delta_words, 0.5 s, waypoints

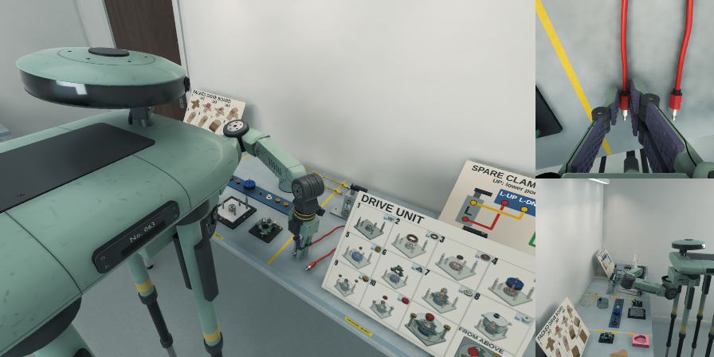R 119 661 591, 0 100 0, 60 0 -80, 14. Base. Camera 681, 1 55 84, 100 -2 0

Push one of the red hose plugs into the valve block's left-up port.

R right 15 up 77 away 31 tipaway 6 cw 28 tipleft 2 close 7 B500500500
